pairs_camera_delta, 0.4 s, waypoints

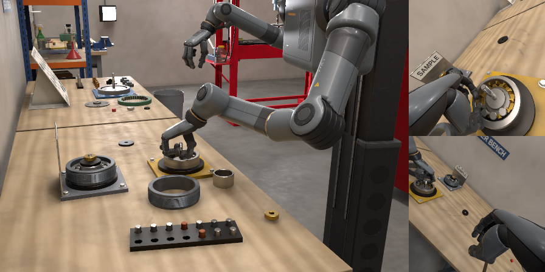R -32 -279 1631, -1 95 31, -89 14 -44, 17, tips 17 30 124, 25 63 125, 6 63 125, -13 40 67. L -81 70 1244, -1 95 31, 98 6 -17, 7, tips 17 -30 107, 25 -62 109, 6 -44 72, -13 -40 64. Camera 492, 0 -95 -30

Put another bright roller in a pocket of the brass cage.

R: position x=+0 y=+0 z=+0 grip=-1 thumb thumb_x=+1 thumb_y=+0 thumb_z=+0 index index_x=+0 index_y=+0 index_z=+0 ring ring_x=+0 ring_y=+0 ring_z=+0 | L: position x=-1 y=-14 z=-14 rotation rx=+0.0 ry=+0.5 rz=+0.1 grip=+3 thumb thumb_x=+0 thumb_y=+2 thumb_z=+0 index index_x=+0 index_y=-2 index_z=+0 middle middle_x=+0 middle_y=+0 middle_z=+3 ring ring_x=+0 ring_y=+0 ring_z=+1
